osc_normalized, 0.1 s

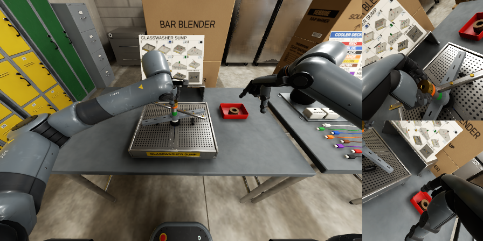R 547 -299 253, 1 0 -100, 95 32 1, 69, tips 17 -13 122, 29 101 125, 6 44 75, -13 40 67. L 589 33 221, 1 0 -100, -97 22 -1, 27, tips 17 -25 123, 25 -69 125, 6 -68 124, -13 -40 67. Base. Head 0 45. Camera 132 0 554, 71 0 -71, 0 -100 0

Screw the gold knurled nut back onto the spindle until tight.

[0.000, 0.000, 0.000, 0.000, 0.000, 0.000, -0.44, 0.000, 0.000, 0.000, 0.000, 0.000, 0.000, 0.000, 0.000, 0.000, 0.000, 0.000, 0.000, 0.000, 0.000, 0.000, 0.000, 0.000, 0.000, 0.81, 0.013, -0.059, -0.043, -0.006, 0.032, -0.016, 0.000, 0.032, -0.017, 0.000, 0.000, 0.000, 0.000, 0.000, 0.000, 0.000, 0.000]
